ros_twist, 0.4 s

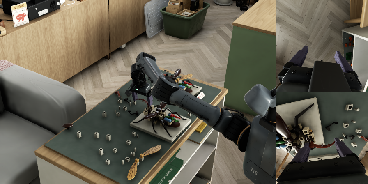R 140 -796 951, -25 -10 -96, 42 -91 -1, 82. L 462 -37 707, 0 0 -100, 0 -100 0, 94. Base. Camera 1135 634 2110, -47 -70 -54, -84 55 2

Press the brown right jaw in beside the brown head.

right_twist: {linear: {x: 0.000, y: 0.000, z: -0.027}, angular: {x: 0.00, y: 0.00, z: 0.00}}
right_gripper: {position: 0.073}
left_twist: {linear: {x: 0.000, y: 0.000, z: 0.000}, angular: {x: 0.00, y: 0.00, z: 0.00}}
left_gripper: {position: 0.094}
cmd_vel: {linear: {x: 0.000, y: 0.000}, angular: {z: 0.000}}
